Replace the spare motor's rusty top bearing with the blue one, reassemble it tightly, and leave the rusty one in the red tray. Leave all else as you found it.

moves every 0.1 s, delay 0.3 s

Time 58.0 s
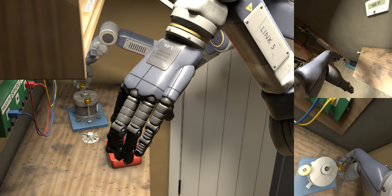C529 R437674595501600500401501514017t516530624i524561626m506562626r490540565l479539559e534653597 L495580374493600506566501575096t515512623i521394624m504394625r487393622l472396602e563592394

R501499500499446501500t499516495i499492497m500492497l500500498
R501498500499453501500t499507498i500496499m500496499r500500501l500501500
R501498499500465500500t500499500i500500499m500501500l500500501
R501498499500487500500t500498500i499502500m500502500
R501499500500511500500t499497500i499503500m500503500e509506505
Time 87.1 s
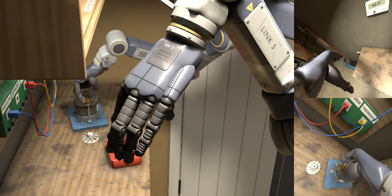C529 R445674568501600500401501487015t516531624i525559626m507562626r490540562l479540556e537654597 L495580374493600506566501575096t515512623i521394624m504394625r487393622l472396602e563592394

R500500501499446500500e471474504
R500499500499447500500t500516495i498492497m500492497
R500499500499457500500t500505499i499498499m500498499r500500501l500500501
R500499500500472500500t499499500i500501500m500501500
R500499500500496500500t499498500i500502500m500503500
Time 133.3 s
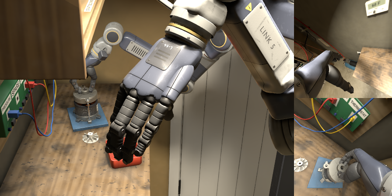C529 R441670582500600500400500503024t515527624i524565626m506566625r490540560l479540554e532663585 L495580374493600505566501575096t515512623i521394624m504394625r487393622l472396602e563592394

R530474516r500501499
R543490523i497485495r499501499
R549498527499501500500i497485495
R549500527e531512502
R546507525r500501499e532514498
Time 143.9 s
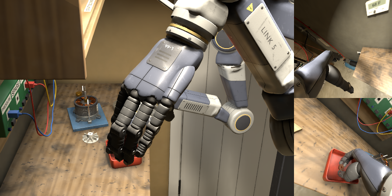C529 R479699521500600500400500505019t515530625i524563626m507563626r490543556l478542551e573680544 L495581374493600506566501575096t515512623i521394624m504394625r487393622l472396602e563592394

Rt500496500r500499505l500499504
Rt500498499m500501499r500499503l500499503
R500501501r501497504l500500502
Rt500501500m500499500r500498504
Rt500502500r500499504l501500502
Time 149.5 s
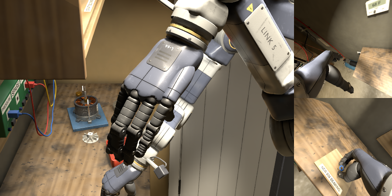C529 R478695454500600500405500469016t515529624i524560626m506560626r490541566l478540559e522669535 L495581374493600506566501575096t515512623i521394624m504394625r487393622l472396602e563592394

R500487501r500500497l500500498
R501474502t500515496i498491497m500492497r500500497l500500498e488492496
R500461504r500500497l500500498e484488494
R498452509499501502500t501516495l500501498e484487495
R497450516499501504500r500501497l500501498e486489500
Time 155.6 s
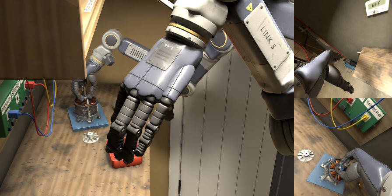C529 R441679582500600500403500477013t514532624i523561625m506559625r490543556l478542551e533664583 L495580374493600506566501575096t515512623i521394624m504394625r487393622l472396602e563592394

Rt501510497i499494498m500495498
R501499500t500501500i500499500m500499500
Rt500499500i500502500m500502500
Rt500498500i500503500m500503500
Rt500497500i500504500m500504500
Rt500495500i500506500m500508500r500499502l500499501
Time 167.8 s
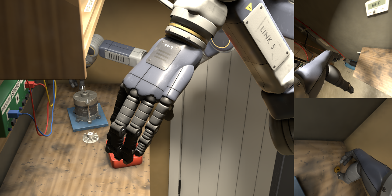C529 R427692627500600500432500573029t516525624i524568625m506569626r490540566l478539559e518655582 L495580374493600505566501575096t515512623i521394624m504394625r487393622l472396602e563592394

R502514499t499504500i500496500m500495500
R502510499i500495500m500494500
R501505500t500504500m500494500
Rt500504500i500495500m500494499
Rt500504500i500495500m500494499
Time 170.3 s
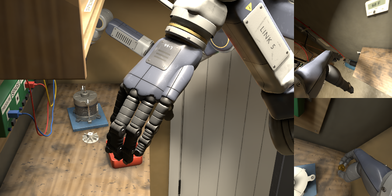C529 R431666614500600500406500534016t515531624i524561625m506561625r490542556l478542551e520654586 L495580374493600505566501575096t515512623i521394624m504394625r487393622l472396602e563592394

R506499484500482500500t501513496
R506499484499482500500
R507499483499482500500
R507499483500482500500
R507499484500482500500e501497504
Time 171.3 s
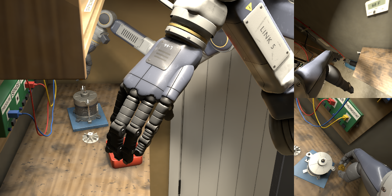C529 R436667596500600500406500467016t515530624i524561625m506561625r490543556l478542551e522654587 L495580374493600505566501575096t515512623i521394624m504394625r487393622l472396602e563592394

R502502500500500500500
hold
hold
R502499499
R502501500
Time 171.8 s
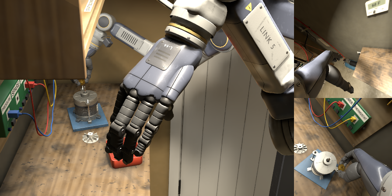C529 R437670595500600500407500462016t515530624i524561625m506561625r490543556l478542551e523655586 L495580374493600506566501575096t515512623i521394624m504394625r487393622l472396602e563592394

R502503500
R502505500
R502505500
R502505500
R502505500
R501504499
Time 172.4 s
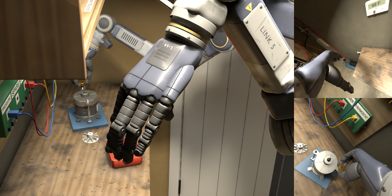C529 R437671595500600500407500462016t515530624i524561625m506561625r490543556l478542551e524656586 L495580374493600505566501575096t515512623i521394624m504394625r487393622l472396602e563592394

hold
R501499500
hold
hold
R501499500500509500500t500513496
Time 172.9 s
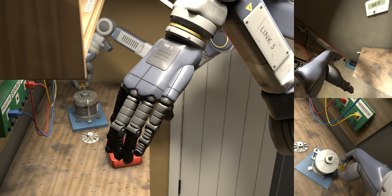C529 R437674595500600500407500462016t515530624i524561625m506561625r490543556l478542551e524657585 L495580374493600505566501575096t515512623i521394624m504394625r487393622l472396602e563592394

R501499500500519500500t500512497i499495499m500494498
R501499500500529500500t500511497i499496499
R501499500500538500500t500510498
R502499500501542500500m499494498
R501499500501542500500t501511497
R501499500500542500500
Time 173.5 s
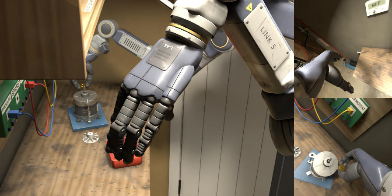C529 R437674595501600499401501487016t514530624i524561625m507561625r490543556l478542551e526661582 L495580374493600506566501575096t515512623i521394624m504394625r487393622l472396602e563592394

R502499500500541500500t501510498m500495498e489499490
R502499500501534500500t500503499i500499499m500498499
R501499500501523500500t500499500i500501500m500501500
R501499500500502500500t500497500i500502500m500502500
R502499501500481500500t500497500i500503500m500503500
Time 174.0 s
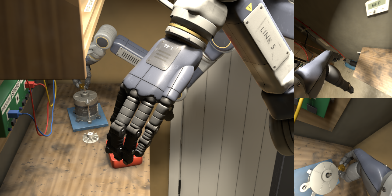C529 R437674595500600499421501561016t514530624i523561625m506562626r490543556l478542551e524664574 L495581374493600505566501575096t515512623i521394624m504394625r487393622l472396602e563592394

R502499501499462500500t500496500i500505500m500504500
R501499500499451500500t501497500i500505500m500506500r500498504l500498504
R501499500500447500500m500504499l500499503e507493521
R501499500500445500500r500498507l501498506
R501499500499445501500t501500500r500500504
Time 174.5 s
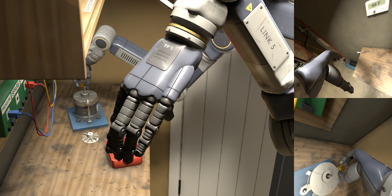C529 R437674595501600500415501552024t513526624i524565625m506565626r490543556l478542551e525664575 L495580374493600506566501575096t515512623i521394624m504394625r487393622l472396602e563592394

R501498500499445501500t501505500i500497500m500496500r500499506l501499505
R501498500499445500500i500496500
R501498500499447500500t500505500i500496500m500496500
R501498499499457501500t500504500i500496500m500495500
R502498499499471501500t500499500i500496500
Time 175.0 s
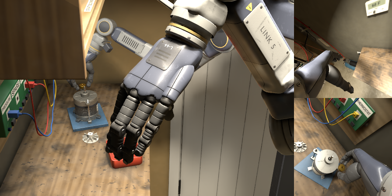C529 R437674595501600501411501455028t515525624i524568625m506569625r490541563l479539557e523656587 L495580374493600505566501575096t515512623i521394624m504394625r487393622l472396602e563592394

R502499499500495500500i500496500m501496500
R501499500501518500500t500502499i500499500m501500500
R502499500501537500500t500510498i500499499m500499499r500500499l500500499
R502499500500549501500t501515496i499497498m499496498r500500497l500500497
R502499500500554501500t502516496i499494498m499494497l501500497e527536485
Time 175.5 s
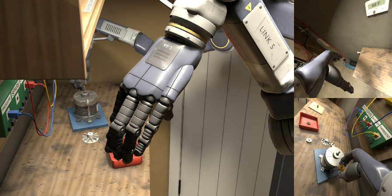C529 R437674595501600500449500414020t515527625i524562626m506562625r490540566l479539559e515644591 L495581374493600506566501575096t515512623i521394624m504394625r487393622l472396602e563592394

R501499499500554500500t503514496m500493497r500500497
R500499499500554500500i499493498r500500497l501501498
R500499499500554500500l500500498
R500499499501555500500r500500497l500500498
R500498499501553500500t502510497i499495498m500495498l500500499
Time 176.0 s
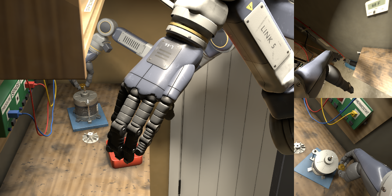C529 R437674595501600500402501478016t515532624i524563625m506562625r490540563l479539557e526660584 L495580375493600505566501575096t515512623i521394624m504394625r487393622l472396602e563592394

R500498500501543501500t501503499i500499499m500498499r500501500
R500498500501529501500t500499500i500501500m500501500r500500502l500500501e488495494
R501498500500506500500t500499500i500503500m500503500
R501499500500483499500t501498500i500504501m500504500
R501500500500463499500t501497500i500504501m500504500
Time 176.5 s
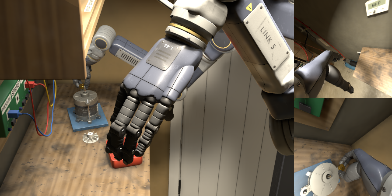C529 R437674595499600500429500570018t514530624i524562624m507562625r490540560l479540554e523664574 L495581374493600506566501575096t515512623i521394624m504394625r487393622l472396602e563592394

R502500500500451499500i500503500
R502500500499446500500i500502500m500502500r500500501l501500501
R501499500499445500500t500499500r500500502l500500502
R501499500499445500500t500499500i500501500m500501500r500500503l500499502e492478525
R501499500499445500500t500504500i500497500m500497500r500500504l500500503
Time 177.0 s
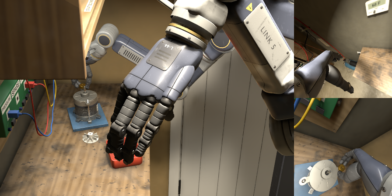C529 R437674595501600500406501535026t515526624i524567625m507567625r490540562l479540555e527664578 L495580374493600506566501575096t515512623i521394624m504394625r487393622l472396602e563592394

R501499500499445500500t500505500i500496500m500496500
R501498500499447501500
R501498500499457501500t500499500i500496500m500496500l500500501
R502498499500471501500i500496500m500496500
R502498499500495500500i499498500m500496500
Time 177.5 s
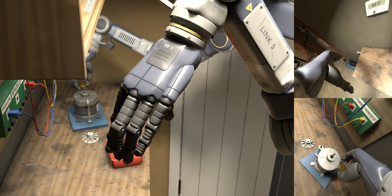C529 R437674595501600500428501430021t515529624i524565625m507565625r491540566l479539559e518647591 L495580375493600505566501575096t515512623i521394624m504394625r487393622l472396602e563592394

R502499500500518500500t500501500m500501500
R502500500501537500500t501507499i499498499m500499499r500501499l500500499
R502499500501549500500t501512497i499496498m499497498r500500497l501500497
R502499500500554501500t501512497i499495498m499495498
R501499499500554501500t501511497i499494498m500494498r500500497e521529483
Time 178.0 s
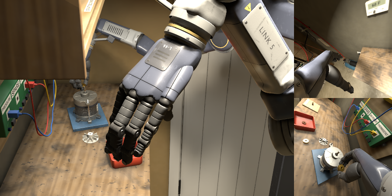C529 R437674595500600500445500417020t515527624i524562625m507562625r491540566l478539560e515644591 L495581374493600506566501575096t515512623i521394624m504394625r487393622l472396602e563592394

R501498499500554500500t501512497i499493498m500494498r500500497l501500498
R501498500500555500500l500500498
R501498500500555500500r500500497l500500498
R501498500500553500500r499500497l500500498
R501498500501543501500
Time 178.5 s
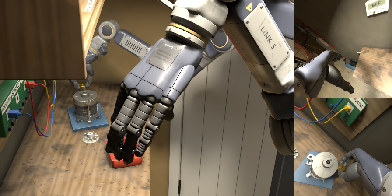C529 R437674595501600500400501509017t515531624i524562625m506562625r491540562l479539556e528663580 L495580374493600505566501575096t515512623i521394624m504394625r487393622l472396602e563592394

R501498500501531500500r500501497l500501498
R501498500501517500500
Rt502507498i499496499m500496498r500501498l500501498
R501498500500501500500r499501499
Rl500501499
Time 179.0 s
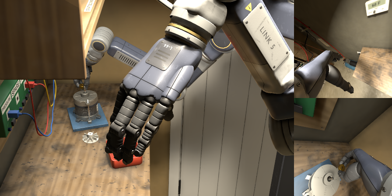C529 R437674595500600500433500574016t514530624i524562625m506562625r490540559l479540553e523664574 L495581374493600505566501575096t515512623i521394624m504394625r487393622l472396602e563592394

Rt501506498i500497499m500497499r500501499
R501498500500498500500t500502500i500499500m500499500r501500500
R501498500500496500500t500499500i500501500m500501500l500499501
R501498500500487500500t500498500i500503500m500502500e505500507
R501499499500476500500t500498500i500504500m500504500
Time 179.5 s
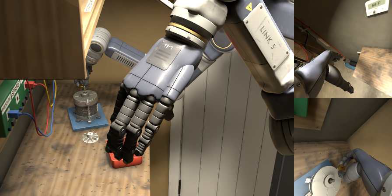C529 R437674595500600500437500577017t515529624i524562625m506562625r490541557l478541551e522663574 L495580374493600505566501575096t515512623i521394624m504394625r487393622l472396602e563592394

R502500500499463500500t500497500i500504500m500504500
R502501500499452499500i500503500m500504500r500500501
R501499500500447500500i500503500m500503500r500498503l501500502
R501499500500446501500r499499506l501499505
R501499500499446500500t501500500r499500504
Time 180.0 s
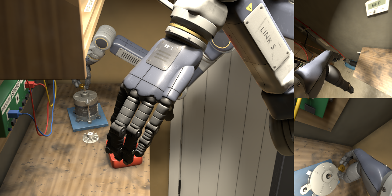C529 R437674595501600500409501542025t514526624i524566625m506566625r491541557l478540552e527664579 L495580374493600506566501575096t515512623i521394624m504394625r487393622l472396602e563592394

R501499500499446500500t501505500i500497500m500496500r499501506l500499505
R501499500499446500500
R502499500499448500500t500505500i500496500m500496500
R502498499499458501500t500499500i500496500m500496500
R501498499500471501500t500499500i500496500m500496500
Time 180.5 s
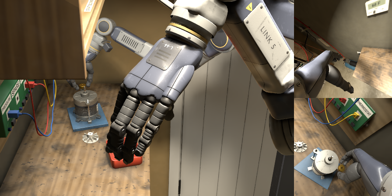C529 R437674595501600500411501454027t515526624i524568625m506568625r490540563l479539557e523655587 L495580374493600506566501575096t515512623i521394624m504394625r487393622l472396602e563592394

R501498499500494500500i500496500m500496500e497491503
R502499500500518500500i500498500m500495500
R503500500500537500500i500501500
R502500500501549500500t500506499i500499500m500499500
R502499500501554500500t501511498i499496499m500497498r500500498l501501498
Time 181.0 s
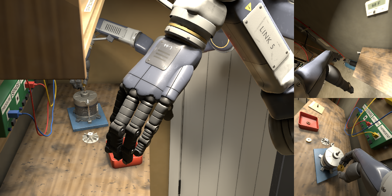C529 R437674595501600500450500414020t515527625i524562625m506561625r490541566l478539559e516643592 L495581374493600506566501575096t515512623i521394624m504394625r487393622l472396602e563592394

R502499500500555501500t501515496i499493498m499494496r500500497
R501499499500555501500t502514496m499492496l501501497
R501499499500554500500t502514496i499491497m499490496r500500497
R501498499501554500500m500491497r500500497l500500498
R500498499501552500500t502510498i499494499m500494498r500500498
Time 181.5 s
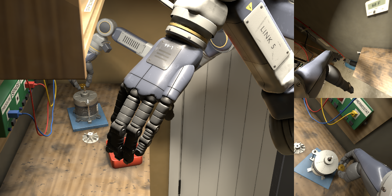C529 R437674595501600500402501479017t514530624i524562625m506562626r490541564l479540558e527659585 L495580374493600505566501575096t515512623i521394624m504394625r487393622l472396602e563592394

R500498499501543500500t501503499i499498499m500499499r500500501l501500500e485496489
R501498499501530500500t500499500i499501500m500502500l500500501
R501498499500506500500t500498500i500503500m500503500
R501499499500482499500t501498500i500504500m500504500l500500501
R501500500500463499500t500496500i500505500m500504500
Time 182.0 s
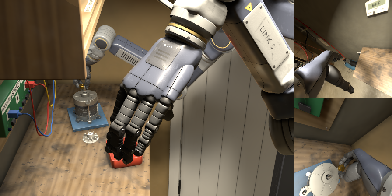C529 R437674595500600500429500570018t514529624i524561625m506561625r490540562l479540555e523663576 L495580374493600505566501575096t515512623i521394624m504394625r487393622l472396602e563592394

R501500500500451500500t500497500
R501499500499446500500t500499500i500503500m500504500r500500502l500500501e508493521
R501499500499445500500t501500500i500502500l500500502
R501499501499445500500r500500502
R501499500499446500500t501505500i500496500m501495500r500500502l500499502
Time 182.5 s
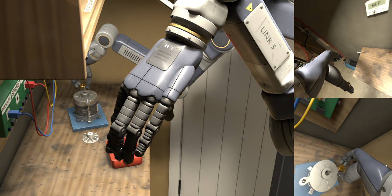C529 R437674595501600500403501525027t514525624i524567625m506566625r490541563l479540557e528662582 L495580374493600506566501575096t515512623i521394624m504394625r487393622l472396602e563592394

R501499499499446500500t501506500m501495500
R502498500499447501500i500495500m501495500
R502498500499457501500t500500499i500495500m500495500
R501498499500471501500t499499500i500495500m500495500
R501499499500494501500i500495500m500497500
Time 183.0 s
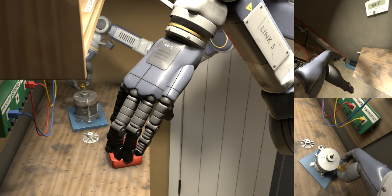C529 R437674595501600500428501431022t515528625i524565625m507564625r490540566l478539559e518647591 L495580374493600505566501575096t515512623i521394624m504394625r487393622l472396602e563592394

R502499500501518500500t500504499i499499499m500499499
R503499501501537500500t501511498i499498499m500498499r500500498l501501499
R502499501500549500500t502516496i498496498m499495497r500500497l501501497e530537492
R501499500500554501500i499494498m499493497
R501499499500554501500t502514496i499492498m499492497r500500497
